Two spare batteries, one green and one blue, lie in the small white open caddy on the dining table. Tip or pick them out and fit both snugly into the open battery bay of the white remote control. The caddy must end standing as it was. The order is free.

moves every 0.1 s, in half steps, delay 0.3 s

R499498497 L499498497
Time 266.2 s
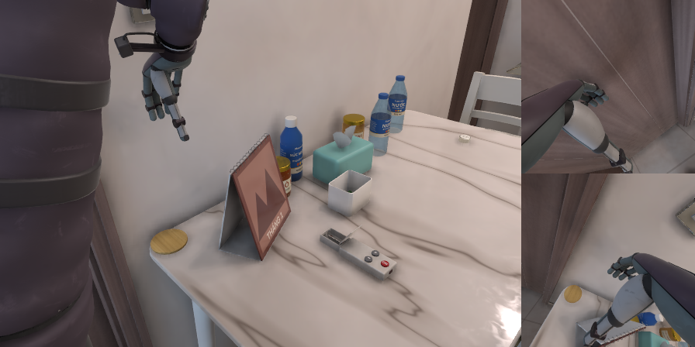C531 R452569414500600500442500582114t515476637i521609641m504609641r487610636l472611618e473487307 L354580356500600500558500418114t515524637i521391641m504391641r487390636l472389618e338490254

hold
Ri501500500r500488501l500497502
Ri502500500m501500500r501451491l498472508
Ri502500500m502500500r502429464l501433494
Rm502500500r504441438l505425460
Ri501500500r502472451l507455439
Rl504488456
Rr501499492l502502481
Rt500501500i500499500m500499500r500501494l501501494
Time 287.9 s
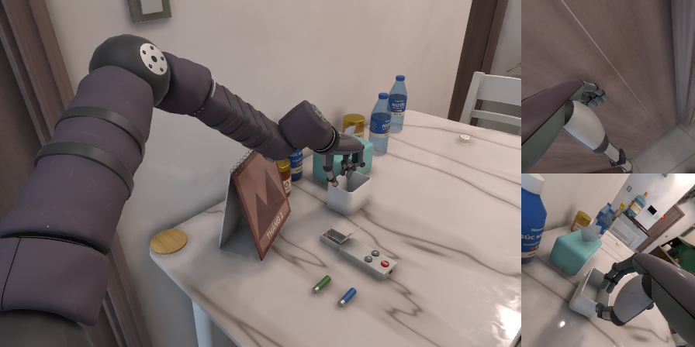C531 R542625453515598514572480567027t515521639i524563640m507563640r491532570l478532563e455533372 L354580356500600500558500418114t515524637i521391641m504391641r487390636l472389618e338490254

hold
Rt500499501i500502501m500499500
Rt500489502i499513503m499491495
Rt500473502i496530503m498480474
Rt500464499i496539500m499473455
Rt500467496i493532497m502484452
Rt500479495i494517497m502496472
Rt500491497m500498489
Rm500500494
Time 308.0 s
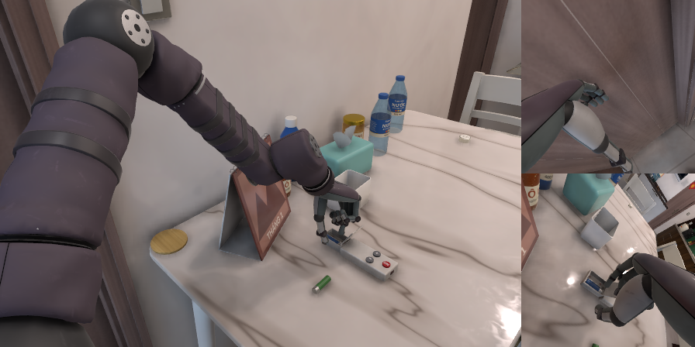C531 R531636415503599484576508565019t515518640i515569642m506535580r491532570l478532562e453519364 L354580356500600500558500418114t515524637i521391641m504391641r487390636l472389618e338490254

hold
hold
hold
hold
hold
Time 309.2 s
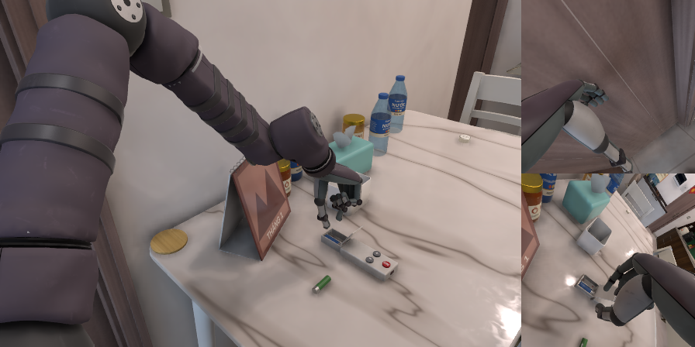C531 R531627414504599485571508570013t515521639i515562640m507535579r491532570l478532562e456511357 L354580356500600500558500418114t515524637i521391641m504391641r487390636l472389618e338490254

R486506458507428504500t500498501i500502501
R484504457507426504500
R483504459507426504500
R483504459507426504500
R481504458506426506500
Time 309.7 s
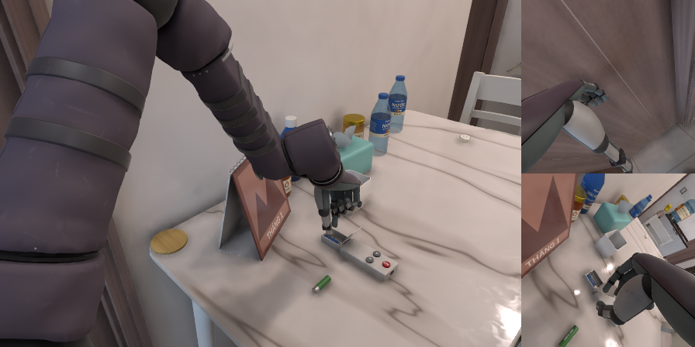C531 R529629407509599490536506593010t515523639i515561641m507535580r491532570l478532563e473504344 L354580356500600500558500418114t515524637i521391641m504391641r487390636l472389618e338490254

R481508455503426507500
R482510454503426507500
R483512452502426508500
R485512451502426508500
R487512452500428507500
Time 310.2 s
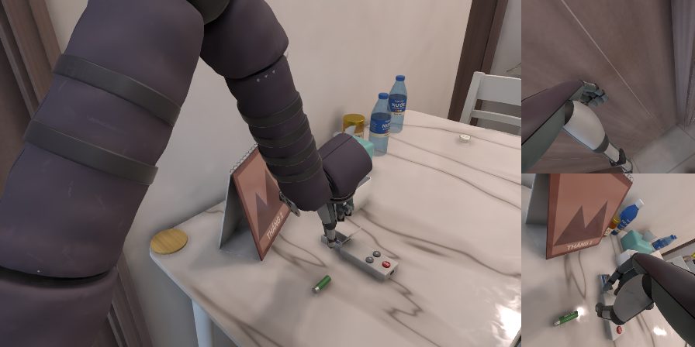C531 R527630401511599498488503599012t515522640i515562641m507535580r491532570l478532563e484503335 L354580356500600500558500418114t515524637i521391641m504391641r487390636l472389618e338490254

R490512454500432507500
R492514460499438506500
R493520465499448506500
R496528476500464504500
R497534486
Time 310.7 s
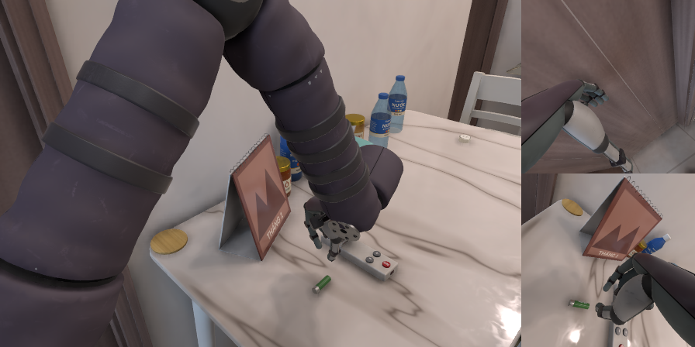C531 R524632393506600503445501583012t515522640i515562641m507535580r491532570l478532563e489507337 L354580356500600500558500418114t515524637i521391641m504391641r487390636l472389618e338490254

R499528494
hold
hold
R499500497
hold
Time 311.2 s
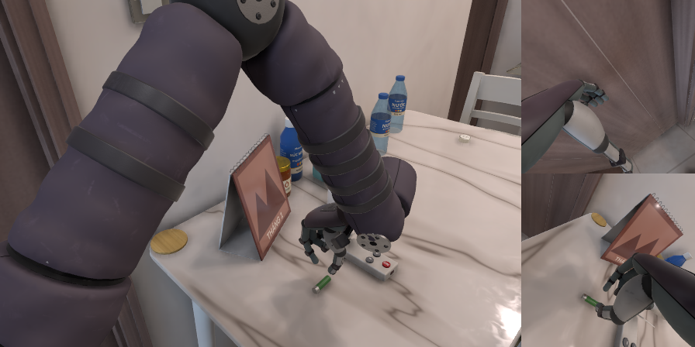C531 R523637390503600504429500571012t515522640i515562641m507535580r491532570l478532563e492511341 L354580356500600500558500418114t515524637i521391641m504391641r487390636l472389618e338490254

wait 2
R498514499
R497530498
R497548498
R497556498
R497552498
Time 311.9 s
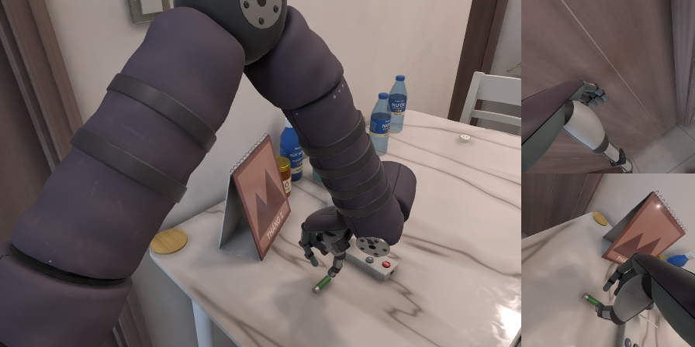C531 R523639390503600504429499571012t515522640i515562641m507535580r491532570l478532563e492512342 L354580356500600500558500418114t515524637i521391641m504391641r487390636l472389618e338490254

R499542497
R499526497
hold
hold
Rt500506500i500494500
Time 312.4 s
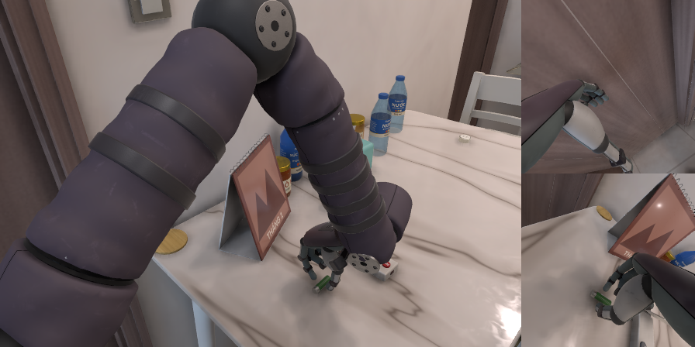C531 R522649390503600504429499571012t515522640i515562641m507535580r491532570l478532563e494518346 L354580356500600500558500418114t515524637i521391641m504391641r487390636l472389618e338490254

hold
Rt500506500
Rt500505500i500494500
Rt500505500i500494500
Rt500505499i500494499
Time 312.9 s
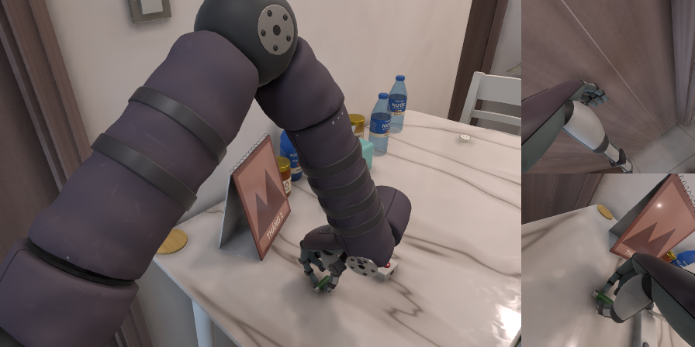C531 R522649390503600504429499571005t515527640i515558641m507535580r491532570l478532563e495518346 L354580356500600500558500418114t515524637i521391641m504391641r487390636l472389618e338490254

Rt500502499i500496498
Rt500507498i501491496m500500498r500500498l500500498
Rt501512496i502487494m500500496r500500496l500500497
Rt501514496i502486494
Rt501513496m500500496r500500496l500501497
